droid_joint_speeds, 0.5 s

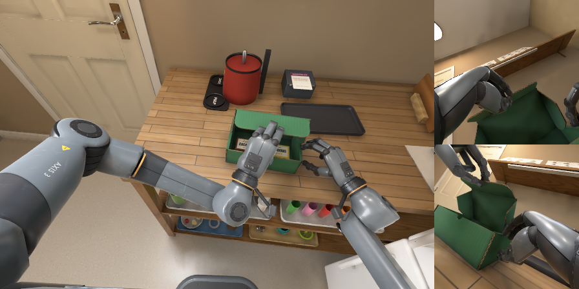R joints -23 35 -9 104 -21 24 61, 502 -266 63, 66 47 -59, 61 12 78, 35, tips 17 21 124, 26 73 125, 6 73 125, -13 40 66. L joints 66 26 -108 97 -62 -88 128, 483 -138 184, 87 -45 -21, -18 11 -98, 0, tips 18 -42 121, 25 -58 124, 6 -59 124, -14 -42 57. Torso joints 644. Base. Head 2 52. Camera 124 3 592, 61 2 -79, 3 -100 0

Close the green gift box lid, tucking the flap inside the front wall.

[0.00, 0.00, 0.00, 0.00, 0.00, 0.00, 0.00, 0.79, 0.000, 0.000, 0.000, 0.000, 0.000, 0.000, 0.000, 0.000, 0.000, 0.000, 0.000, 0.000, 0.00, 0.00, 0.00, 0.00, 0.00, 0.00, 0.00, 0.81, -0.002, 0.027, 0.004, 0.002, -0.020, 0.002, 0.000, -0.020, 0.002, 0.000, 0.000, 0.006, 0.000, 0.000, 0.000, 0.000, 0.00, 0.00]
